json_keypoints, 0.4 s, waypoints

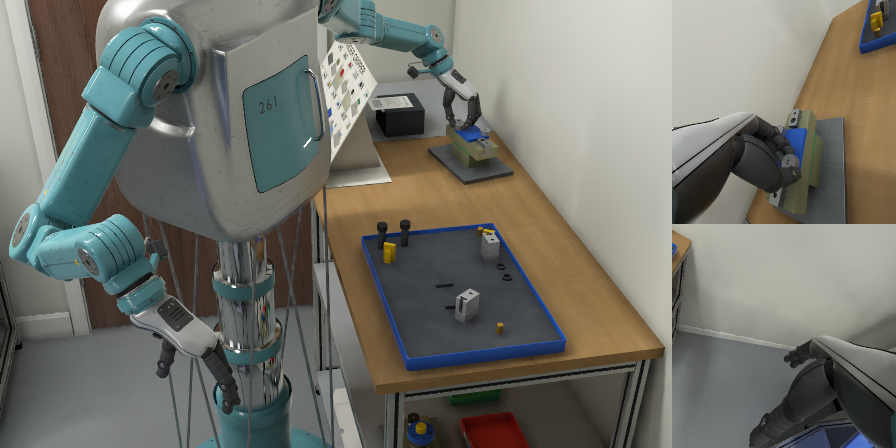R 287 -482 1093, 0 0 -100, 100 0 0, 96, tips 15 -12 123, 21 106 124, 4 106 125. L 143 741 957, 0 0 -100, -100 -9 0, 16, tips 16 -31 124, 24 -63 125, 6 -62 125. Base. Camera 910 -1150 1888, -44 73 -52, 86 51 -1
{"right": {"points": [286.7, -482.2, 1213.3, 228.7, -482.2, 1093.3, 344.7, -482.2, 1093.3], "thumb": [15.0, -12.0, 123.1], "index": [21.2, 105.6, 124.3], "middle": [4.0, 106.3, 125.3]}, "left": {"points": [142.7, 741.4, 1076.7, 124.7, 739.8, 956.7, 160.9, 743.0, 956.8], "thumb": [16.4, -31.1, 123.9], "index": [23.8, -62.6, 125.2], "middle": [5.9, -62.1, 124.8]}, "base": [0.0, 0.0, 0.000]}

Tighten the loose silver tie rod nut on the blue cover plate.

{"right": {"points": [286.8, -482.1, 1213.3, 228.7, -482.1, 1093.3, 344.7, -482.1, 1093.3]}, "left": {"points": [143.3, 741.8, 1076.7, 125.0, 736.8, 956.7, 161.2, 746.2, 956.6], "thumb": [16.2, -29.6, 124.1], "index": [23.6, -63.8, 125.3], "middle": [6.0, -63.4, 124.9]}}
